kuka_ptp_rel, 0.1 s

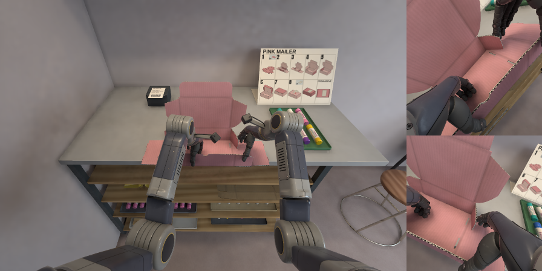R joints 5 43 -2 76 19 -86 9, 618 -153 904, -10 34 -94, 99 0 -10, 96, tips 15 -13 123, 21 107 124, 4 106 125, -13 107 122, -28 104 102. L joints -25 46 13 68 -8 -84 -2, 603 30 872, -13 3 -99, -96 25 14, 60, tips 15 -6 124, 21 -82 125, 4 -80 125, -12 -76 122, -28 -78 109. Torso joints 559. Base. Head 0 42. Camera 116 -1 1427, 74 0 -67, 0 -100 0

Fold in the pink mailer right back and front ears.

R: PTP_REL {A1 0.04, A2 -2.46, A3 0.09, A4 2.37, A5 0.08, A6 2.54, A7 -0.81}
R: SET_index({index_x 0.4, index_y -1.6, index_z 0.4})
L: GRIP(57.2)
